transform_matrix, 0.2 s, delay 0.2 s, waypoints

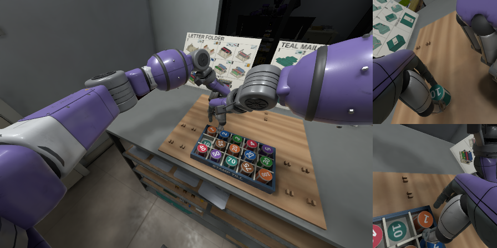R 513 89 79, 0 0 -100, 72 70 0, 29, tips 15 16 124, 15 77 126, 7 44 71, -10 41 62. L 643 109 56, 0 0 -100, -41 91 0, 16, tips 15 -25 124, 15 -68 125, 6 -44 63, -10 -42 56. Base. Camera 178 37 399, 64 32 -70, 45 -89 0
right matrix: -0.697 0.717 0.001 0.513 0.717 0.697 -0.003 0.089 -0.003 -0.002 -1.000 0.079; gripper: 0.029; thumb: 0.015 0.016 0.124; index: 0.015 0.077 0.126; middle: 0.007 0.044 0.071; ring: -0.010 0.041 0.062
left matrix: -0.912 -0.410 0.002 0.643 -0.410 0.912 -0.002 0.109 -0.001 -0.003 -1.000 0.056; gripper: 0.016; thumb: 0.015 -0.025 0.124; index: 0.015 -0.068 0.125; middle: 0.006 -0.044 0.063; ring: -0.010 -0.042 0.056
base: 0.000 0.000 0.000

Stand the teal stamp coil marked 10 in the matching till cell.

right matrix: -0.706 0.708 -0.002 0.509 0.708 0.706 -0.004 0.020 -0.001 -0.004 -1.000 0.114; gripper: 0.030; middle: 0.007 0.044 0.074; ring: -0.010 0.040 0.066
left matrix: -0.874 -0.487 0.003 0.622 -0.487 0.874 -0.001 0.107 -0.002 -0.003 -1.000 0.096; gripper: 0.002; thumb: 0.016 -0.035 0.122; index: 0.016 -0.057 0.123
